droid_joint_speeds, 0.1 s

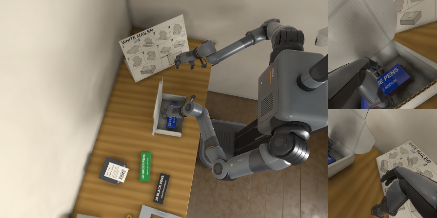R joints -11 53 -25 121 14 -55 46, 470 -292 131, 0 0 -100, 100 -1 0, 70, tips 17 4 124, 28 90 125, 6 90 125, -16 90 121. L joints 30 25 -76 88 -3 -65 86, 503 -7 34, 0 0 -100, -100 1 0, 69, tips 17 -3 124, 27 -89 125, 6 -89 125, -16 -90 121. Torso joints 802. Base. Camera 486 406 1309, 6 -33 -94, -99 -15 -1

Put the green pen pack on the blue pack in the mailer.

[0.00, 0.00, 0.00, 0.00, 0.00, 0.00, 0.00, 0.27, 0.000, 0.000, 0.000, 0.000, 0.000, 0.000, 0.000, 0.000, 0.000, 0.000, 0.000, 0.000, 0.02, 0.12, 0.10, 0.35, 0.10, -0.23, -0.13, 0.27, 0.000, 0.000, 0.000, 0.000, 0.000, 0.000, 0.000, 0.000, 0.000, 0.000, 0.000, 0.000, 0.002, 0.000, 0.000, 0.00]
